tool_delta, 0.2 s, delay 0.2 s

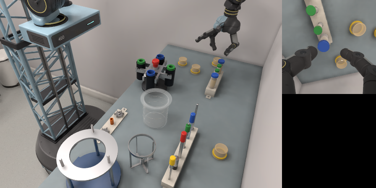R 409 556 1008, -1 100 1, -69 -2 72, 45, tips 0 -35 176, 30 124 157, 0 33 178, -30 124 158. Base. Camera 746, 0 65 76, 100 0 0

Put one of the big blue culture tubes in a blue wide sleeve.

R483486530501500500500t500500500i500500500m500500500r500501500 B500500500
